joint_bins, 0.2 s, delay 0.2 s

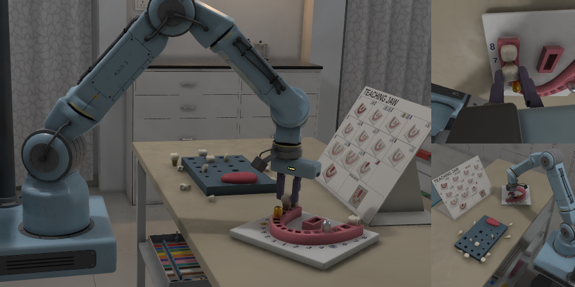R joints 24 34 11 102 -21 54 -68, 548 -138 74, -1 3 -100, 68 -73 -3, 24. Torso joints 522. Base. Camera 41 -1372 494, 26 94 -23, 96 -26 3

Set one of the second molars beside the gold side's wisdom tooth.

128 130 128 129 128 125 129 71 128 128 128 128
